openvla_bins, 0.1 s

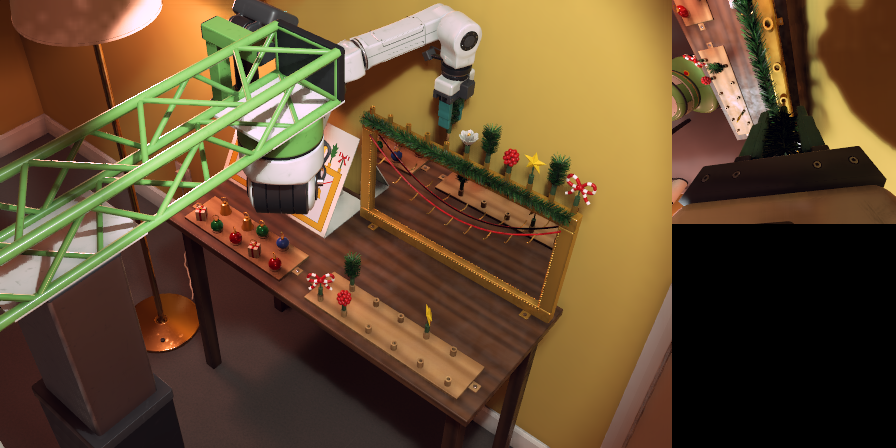R 271 -251 1856, 0 73 68, 66 -52 55, 36. Base. Camera 1545, 0 -73 -69

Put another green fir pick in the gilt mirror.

128 131 131 128 128 128 76 128 128 128
